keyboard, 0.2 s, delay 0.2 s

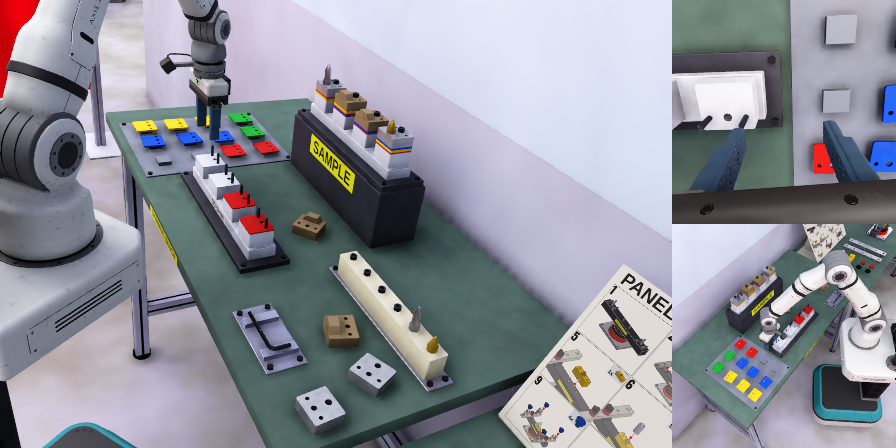R -212 580 1261, 0 100 -1, -52 1 86, 65. Base. Camera 691, 7 53 84, 99 -13 0

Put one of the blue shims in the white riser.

> a21 f22 w45 q1
